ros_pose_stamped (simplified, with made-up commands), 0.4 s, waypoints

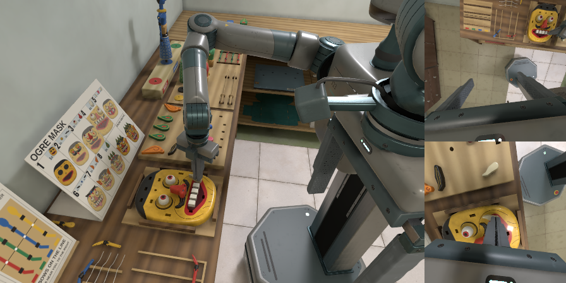R 530 -26 44, 0 0 -100, -81 59 0, 3. L 376 435 468, 0 0 -100, 0 -100 0, 128. Base. Camera 564 604 795, -9 -73 -68, -99 11 2
right_pose: {position: {x: 0.5301, y: -0.0263, z: 0.0441}, orientation: {x: -0.453, y: 0.892, z: -0.002, w: 0.002}}
right_gripper: {position: 0.0027}
left_pose: {position: {x: 0.3764, y: 0.4352, z: 0.4685}, orientation: {x: 1.000, y: 0.001, z: -0.001, w: 0.001}}
left_gripper: {position: 0.1280}
base: {forward: 0.0000, left: 0.0000, turn_left: 0.000}

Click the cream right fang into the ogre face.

right_pose: {position: {x: 0.5280, y: -0.0280, z: 0.0245}, orientation: {x: -0.453, y: 0.892, z: -0.002, w: 0.001}}
right_gripper: {position: 0.0064}
left_pose: {position: {x: 0.3759, y: 0.4354, z: 0.4686}, orientation: {x: 1.000, y: 0.001, z: -0.002, w: 0.001}}
base: {forward: -0.0001, left: -0.0001, turn_left: 0.000}
